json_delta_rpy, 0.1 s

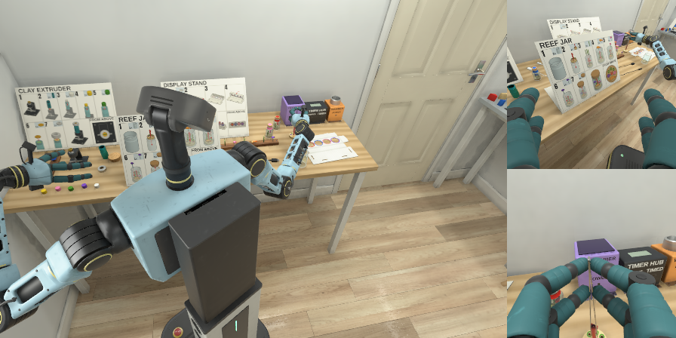R 361 -811 995, 77 -63 -12, -64 -77 -3, 0, tips 19 -9 130, 19 5 130, -19 8 131, -19 -9 131. L 411 175 1160, 26 -89 -38, -94 -32 10, 112, tips 19 66 131, 19 -66 131, -19 -66 131, -19 66 131. Base. Camera -446 208 1771, 54 -50 -68, -65 -76 3

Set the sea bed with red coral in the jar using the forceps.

{"right": {"position": {"x": 0.0, "y": 0.5, "z": 2.4}, "thumb": {"thumb_x": 0.0, "thumb_y": 1.2, "thumb_z": -0.5}, "index": {"index_x": 0.0, "index_y": -1.7, "index_z": -1.1}, "middle": {"middle_x": 0.0, "middle_y": -1.4, "middle_z": -1.2}, "ring": {"ring_x": 0.0, "ring_y": 1.4, "ring_z": -1.2}}}
